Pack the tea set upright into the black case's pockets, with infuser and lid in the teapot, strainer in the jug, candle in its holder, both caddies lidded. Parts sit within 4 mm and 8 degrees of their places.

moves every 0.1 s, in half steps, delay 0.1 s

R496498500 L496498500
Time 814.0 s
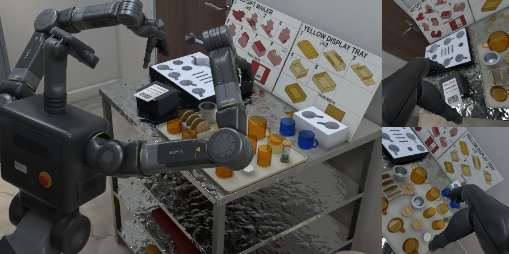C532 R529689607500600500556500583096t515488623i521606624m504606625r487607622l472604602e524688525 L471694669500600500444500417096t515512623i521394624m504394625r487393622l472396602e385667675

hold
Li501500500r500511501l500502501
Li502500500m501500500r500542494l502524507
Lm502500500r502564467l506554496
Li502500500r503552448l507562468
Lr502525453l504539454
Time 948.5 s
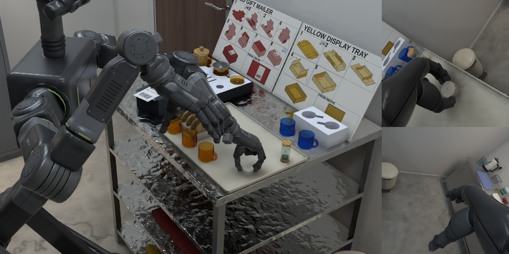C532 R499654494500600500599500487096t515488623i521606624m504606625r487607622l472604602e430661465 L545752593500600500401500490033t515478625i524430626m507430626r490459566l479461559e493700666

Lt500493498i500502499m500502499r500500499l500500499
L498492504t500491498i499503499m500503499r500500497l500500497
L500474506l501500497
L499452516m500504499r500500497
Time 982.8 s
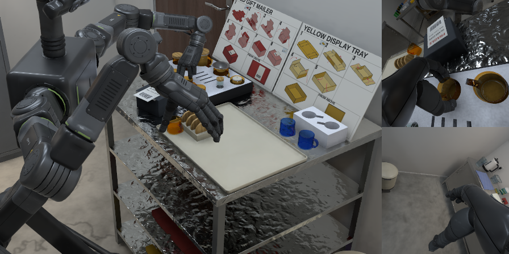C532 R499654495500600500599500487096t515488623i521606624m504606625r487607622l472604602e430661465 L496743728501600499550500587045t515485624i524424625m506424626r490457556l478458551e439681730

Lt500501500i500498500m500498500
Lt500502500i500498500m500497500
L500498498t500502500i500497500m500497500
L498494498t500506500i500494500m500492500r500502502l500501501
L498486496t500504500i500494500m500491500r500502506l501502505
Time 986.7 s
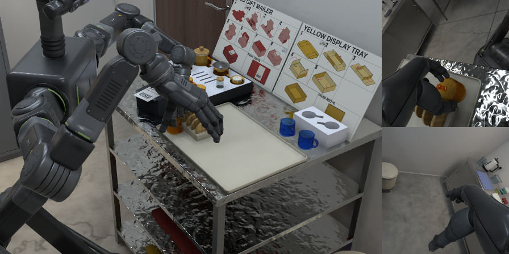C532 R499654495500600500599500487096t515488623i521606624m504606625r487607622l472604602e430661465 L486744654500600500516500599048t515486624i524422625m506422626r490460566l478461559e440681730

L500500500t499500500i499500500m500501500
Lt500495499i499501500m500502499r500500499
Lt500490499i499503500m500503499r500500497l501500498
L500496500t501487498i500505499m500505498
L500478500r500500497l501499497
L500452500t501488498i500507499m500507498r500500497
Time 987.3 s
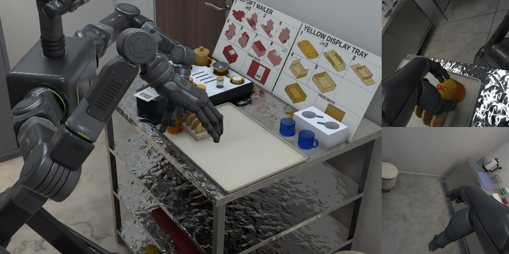C532 R499654495500600500599500487096t515488623i521606624m504606625r487607622l472604602e430661465 L486744654500600500516500599045t515484624i524424625m506424625r490460564l479461558e440681730

L500422500r500500497l501500498
L500404504r500500497l500500498
L497412528500498502500t500488499r500500497l500500498
L494436556500494502500
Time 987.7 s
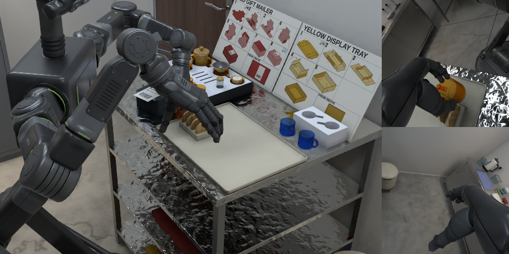C532 R499654495500600500599500487096t515488623i521606624m504606625r487607622l472604602e430661465 L486727654501600500516500599045t516484624i524425625m506424625r490460560l479460555e438679731

L491466584500492500500r500499497l500499498
L488488602500492500500
L485498611500490502500
L487500610502490502500r499499499l500499498
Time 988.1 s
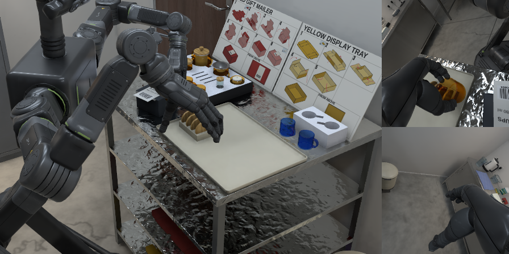C532 R499654495500600500599500487096t515488623i521606624m504606625r487607622l472604602e430661465 L483721673500600500511500599045t515485624i524425625m506424625r491459557l479459553e424674733

L489498610502490500500e438488501
L490498608502490500500e446496500
L489498612500490500500r500498499e454496498
L487500610500492502500e470488497
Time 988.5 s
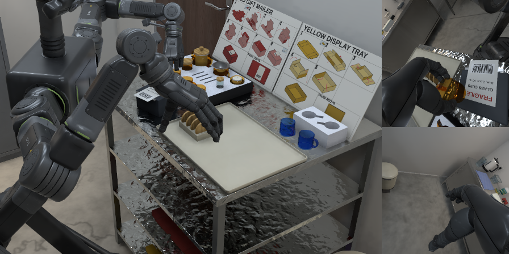C532 R499654495500600500599500487096t515488623i521606624m504606625r487607622l472604602e430661465 L480721699501600499502501600045t515485624i524425625m506424625r490458556l478458551e408671733

L487500610502490502500e478492497
L489500610502490500500
L489498610502490500500
L490498608502490500500
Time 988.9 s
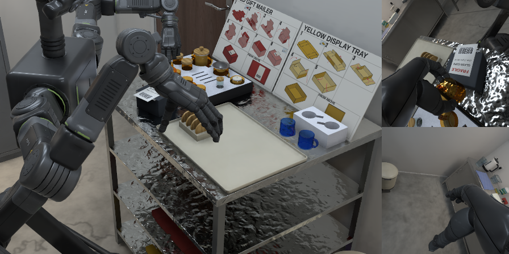C532 R499654495500600500599500487096t515488623i521606624m504606625r487607622l472604602e430661465 L477721720500600499496501600045t515485624i524425625m506424625r490457556l478458551e405670733

L490498608502490500500
L489500610502492502500
L490502608502492502500
L492508606502490500500
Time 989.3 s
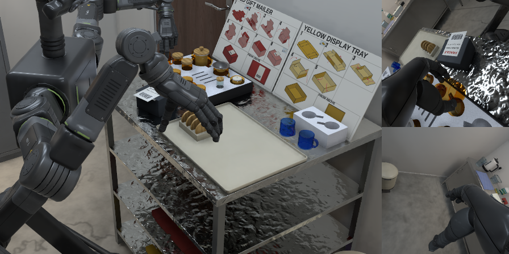C532 R499654495500600500599500487096t515488623i521606624m504606625r487607622l472604602e430661465 L473721746500600499488501599045t515485624i524425625m506424625r490457556l478458551e409670733

L492524596502490500500
L493540578
L498550546504496502500
L501548518
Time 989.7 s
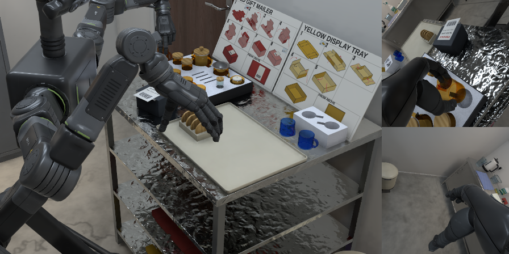C532 R499654495500600499599500487096t515488623i521606624m504606625r487607622l472604602e430661465 L471727762500600499483501599045t515485624i524425625m506424625r490457556l478458551e417673733

L502530500
Lt502487498m500506499
hold
hold
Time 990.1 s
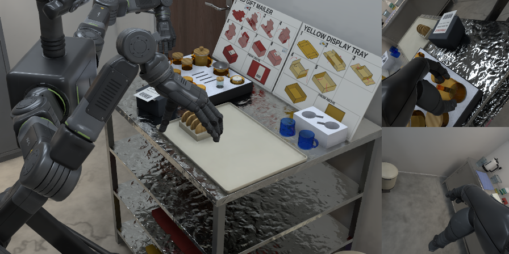C532 R499654495500600500599500487096t515488623i521606624m504606625r487607622l472604602e430661465 L471733763500600500482500598045t516484624i524425625m506424625r490457556l478458551e420674733

hold
L502498498
L504500498500502500500
L504506496498504498500
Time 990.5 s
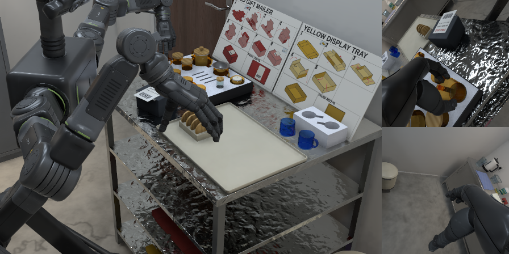C532 R499654495500600499599500487096t515488623i521606624m504606625r487607622l472604602e430661465 L471733763500600500482500598045t516484624i524425625m506424625r490457556l478458551e420674733

L504514496498504498500
L502522496
L502524496t500488498i499506499
L500526498
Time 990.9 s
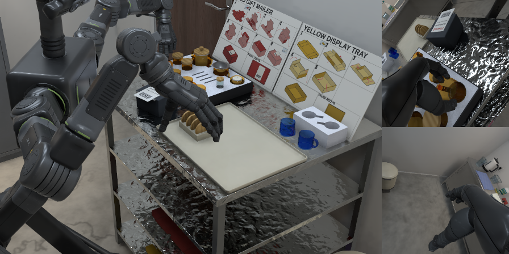C532 R499654495500600499599500487096t515488623i521606624m504606625r487607622l472604602e430661465 L472738763501600499484501599045t516484624i524425625m506424625r490457556l478458551e422675733

L500524498
L500522498
L502516498
hold
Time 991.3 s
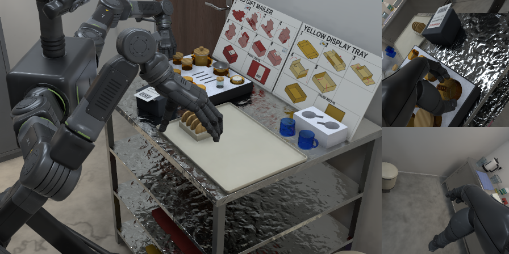C532 R499654495500600499599500487096t515488623i521606624m504606625r487607622l472604602e430661465 L472743763501600499484501599045t516484624i524425625m506424625r490457556l478458551e423675733

L500500498
hold
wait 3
L502496496
hold
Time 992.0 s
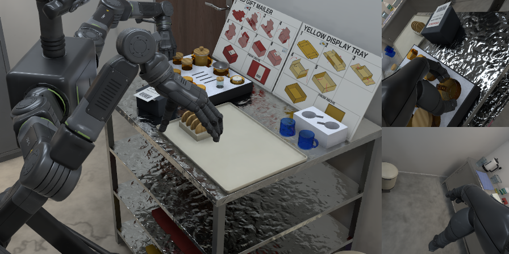C532 R499654495500600499599500487096t515488623i521606624m504606625r487607622l472604602e430661465 L472743763501600499484501599045t516484624i524425625m506424625r490457556l478458551e424676733

L500496496
hold
hold
L502498498t500491499i499505499m500505499
L502500498t500497500i500502500m500502500
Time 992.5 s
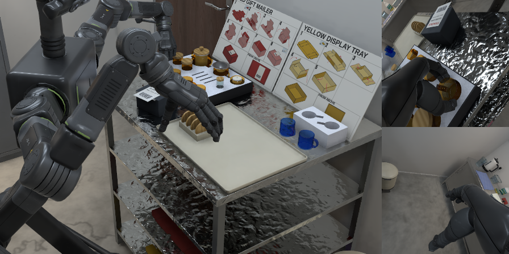C532 R499654495500600499599500487096t515488623i521606624m504606625r487607622l472604602e430661465 L472743763501600499484501599045t516484624i524425625m506424625r490457556l478458551e424675733

Lt500501500i500499500m500499500
Lt500501500i500498500
Lt500502500i500498500m500498500
Lt500502500i500497500m500497500
L500492498t500505500i500494500m500493500r500501501l500501501
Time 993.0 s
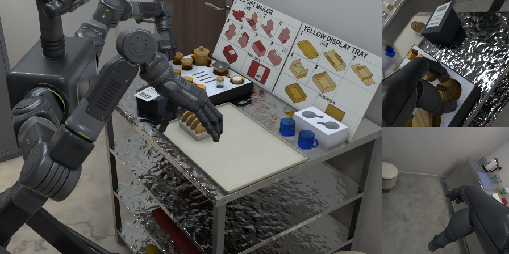C532 R499654495500600499599500487096t515488623i521606624m504606625r487607622l472604602e430661465 L472743763501600499484501599049t516487624i524422625m506422626r490457556l478458551e424676733

L500486498i500494500r500500503
L500472496t499503500r500501505l500501504
L500462496r500503505l500501503
L500470498r500502506l501501506
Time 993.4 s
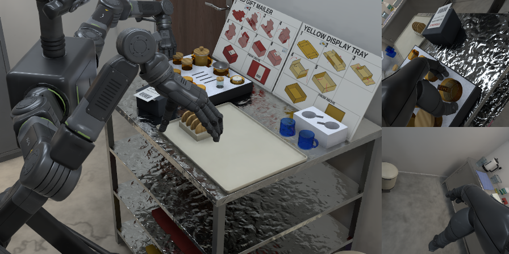C532 R499654495500600499599500487096t515488623i521606624m504606625r487607622l472604602e430661465 L472741763501600499484501599059t516491624i524417625m506416626r490457559l478459552e423675733

Lr500500503l500500503
Lr500499503l500500503
Lr500500502l500500502
L502496496t500497500i500503500m500503500r500501502l501501502
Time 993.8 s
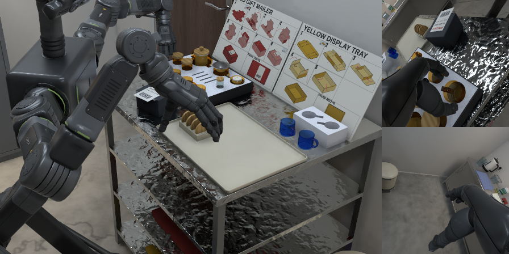C532 R499654495500600499599500487096t515488623i521606624m504606625r487607622l472604602e430661465 L472737763501600499484501599060t515491624i524416625m506416626r490459564l478460557e422674733

L505480486t500491500i500508500m500509500l501501502
L509464470500498500500t500488500i500512500m500512500
L519462437500494500500t500488500i500512500m500512500
L528470409500490500500t500490500i500513500m500513500
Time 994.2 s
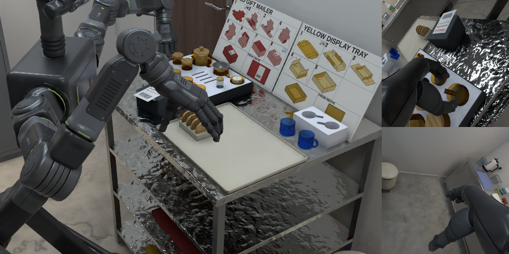C532 R499654495500600499599500487096t515488623i521606624m504606625r487607622l472604602e430661465 L473733759501600500483501599042t515482624i524426626m506426626r490460566l479461560e416672733

L532478393500490500500t500490500i500512500m500512500
L535486389500490500500t500490500i500506500m500506500e464496499
L537492387500488500500t500499500
L537496387498488500500t500496499i499504499m500504499r500500499l500500499
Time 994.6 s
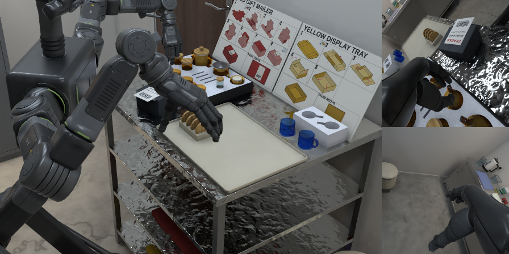C532 R499654495500600500599500487096t515488623i521606624m504606625r487607622l472604602e430661465 L480729737500600501476500597018t515471625i524438626m506437626r490460566l479461560e408670733

L535498389498490500500t500499500i500502500m500502500r500500501l500499500
L535498389498490500500t500498500i500501500m500501500r500500501
L535500387498488500500t500494499i500502500m500502499r500500499l500500499
L535500387500488498500t500499500i499500500m500500499r500500499l500501500
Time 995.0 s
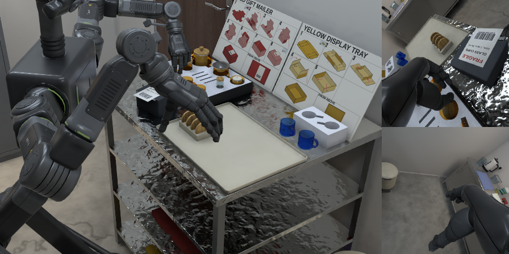C532 R499654495500600499599500487096t515488623i521606624m504606625r487607622l472604602e430661465 L487729717500600500470500595015t515469624i524439625m506440625r490460566l479461559e408670733

L535498387500488498500t500496499i499502499m500502499
L535498387498488500500t500500501i500499500m500499501r500500501l500500501
L535498389498490500500m500499501
L535500389500490500500
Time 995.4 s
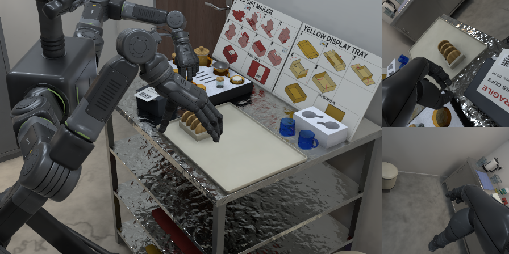C532 R499654495500600499599500487096t515488623i521606624m504606625r487607622l472604602e430661465 L495729690500600500460500592011t515466624i523440625m506440625r490460566l478461560e417672733

L535500391500488500500
L535498389500488500500
L535498391500490498500
L535500391498490498500
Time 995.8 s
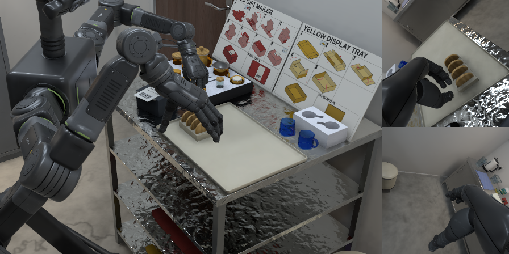C532 R499654495500600499599500487096t515488623i521606624m504606625r487607622l472604602e430661465 L502729670499600501454499589012t515467625i524440625m506440625r490460566l478461560e428675733

L533510391498488500500e589530472
L530522399500488500500e588528466
L519534433e559518474
L507542470e524512489
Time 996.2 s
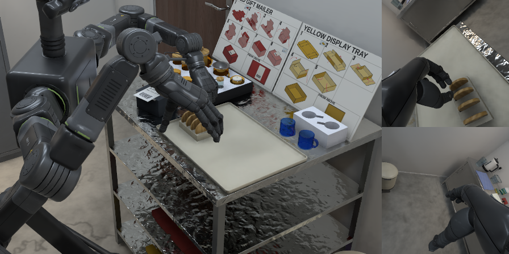C532 R499654495500600500599500487096t515488623i521606624m504606625r487607622l472604602e430660465 L510732648500600500447499585012t515466625i524440625m506439625r490460566l478461560e447682727

L502530494e506510496
hold
hold
hold
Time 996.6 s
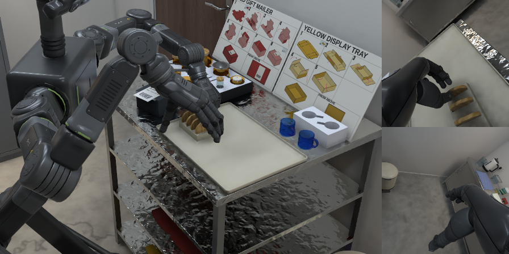C532 R499654495500600500599500487096t515488623i521606624m504606625r487607622l472604602e430661465 L511738644500600500447499585012t515466625i524440625m506439625r490460566l478461560e451684725

hold
hold
L498500502
hold
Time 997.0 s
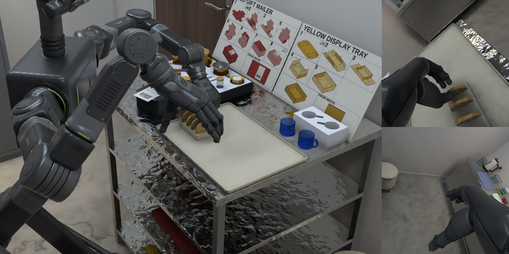C532 R499654495500600500599500487096t515488623i521606624m504606625r487607622l472604602e430661465 L511738644500600500447500585012t515466625i524440625m506439625r490460566l478461560e451684725

hold
L500498502
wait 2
L498512500500498500500t500494500i500504500m500505500
L498524500
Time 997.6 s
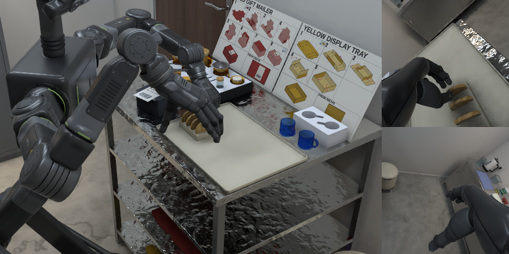C532 R499654495500600500599500487096t515488623i521606624m504606625r487607622l472604602e430661465 L511738644500600500447500585012t515466625i524440625m506440625r490460566l478461560e450684725

L498520500t500494500i500505500m500505500
L498508500i500505500m500501500
Lt500495498i500501499m500502499r500500499l501500499
Lt501490497i499502499m500504498r500500497l501500497
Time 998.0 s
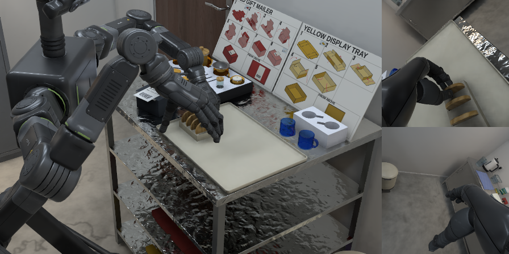C532 R499654495500600500599500487096t515488623i521606624m504606625r487607622l472604602e430661465 L510741644500600500446500584004t515463626i524444626m506443626r490460566l478461560e451685725

hold
L500496502i499505499m500505498r500500497
L500476502r500500497l501500497
L500450502r500500497
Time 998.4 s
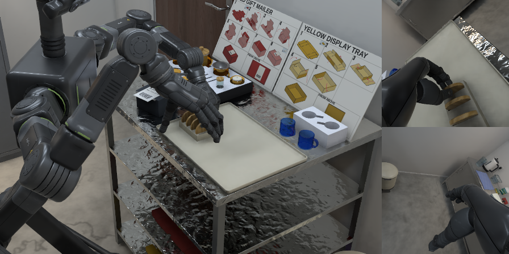C532 R499654495500600500599500487096t515488623i521606624m504606625r487607622l472604602e430661465 L510741644500600500446500584003t515461625i524443626m507443626r490460563l479461557e450685725

L500420508
L499402520r500500497l500499498
L498406546
L499424574
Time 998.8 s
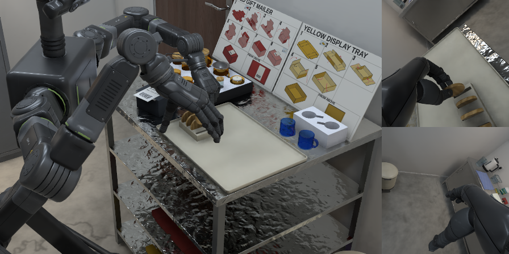C532 R499654495500600500599500487096t515488623i521606624m504606625r487607622l472604602e430661465 L510726646500600500446500584003t515462625i524444626m507444626r491460560l479461554e449681726

L498454598t501491497r499499499l500499499
L499480610500498500500
L499496614
L499498614500498502500r500498499
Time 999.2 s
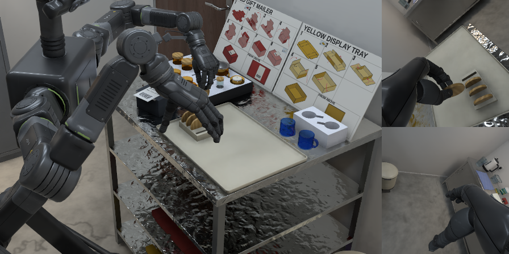C532 R499654495500600500599500487096t515488623i521606624m504606625r487607622l472604602e430661465 L510716668500600500445500584003t515462625i524444626m507444626r490459558l479459553e433676732

L499498614
L499498612
L499500612500498500500
L499500614
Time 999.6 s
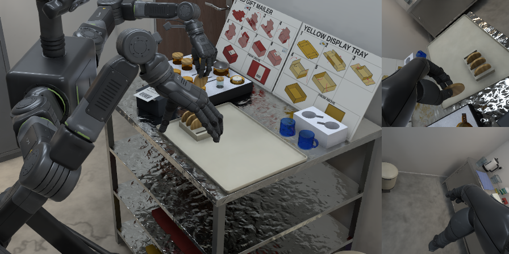C532 R499654495500600500599500487096t515488623i521606624m504606625r487607622l472604602e430661465 L509715692500600500445500583003t515462625i524444626m507444626r490458557l479459553e424673733

L499500614e486502503
L499500614e496506500
L499502612502498500500
L499504610
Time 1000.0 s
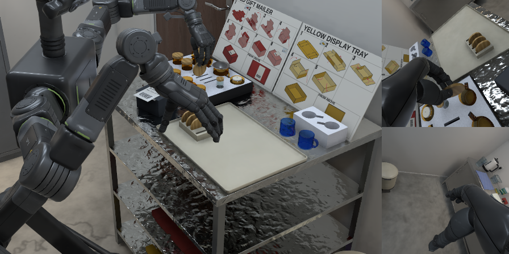C532 R499654495500600500599500487096t515488623i521606624m504606625r487607622l472604602e430661465 L509716717500600499444501583003t515462625i524444626m507444626r490458557l479459553e422673733

L500510606
L500520602
L500536594
L501548580502498500500
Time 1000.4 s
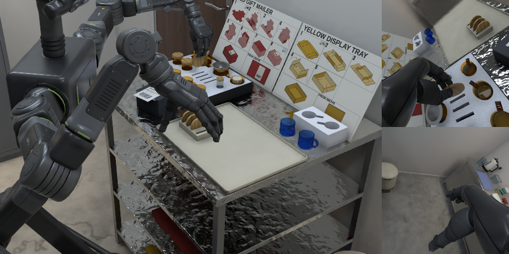C532 R499654495500600500599500487096t515488623i521606624m504606625r487607622l472604602e430661465 L508719739500600499443501582003t515462625i524444626m507444626r490458557l479459553e428675733

L500554552
L501548526
L500530508
hold
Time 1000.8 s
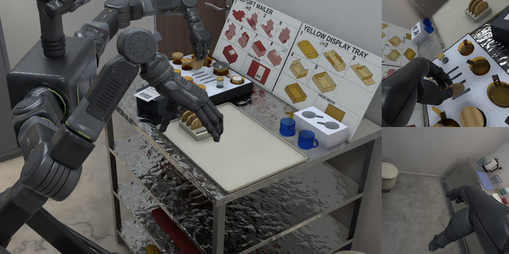C532 R499654495500600499599500487096t515488623i521606624m504606625r487607622l472604602e430661465 L508730750500600500443500582003t515462625i524444626m507444626r490458557l479459553e432677732

hold
hold
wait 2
L502496496
hold
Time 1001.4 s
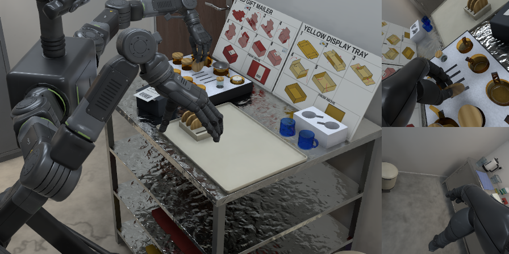C532 R499654495500600499599500487096t515488623i521606624m504606625r487607622l472604602e430661465 L508731750500600500443500582003t515462625i524444626m507444626r490458557l479459553e432677732

hold
hold
L500506496498500500500
L500514496496502498500
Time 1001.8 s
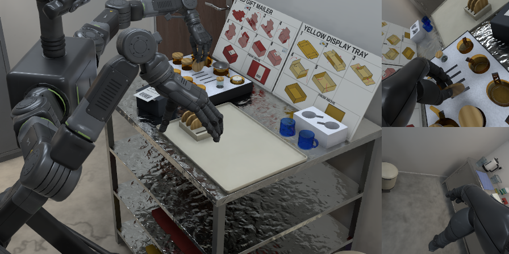C532 R499654495500600499599500487096t515488623i521606624m504606625r487607622l472604602e430661465 L508730749500600500443500582003t515462625i524444626m507444626r490458557l479459553e432677732

L500520496496502498500
L500524498
L500526498
L500524498
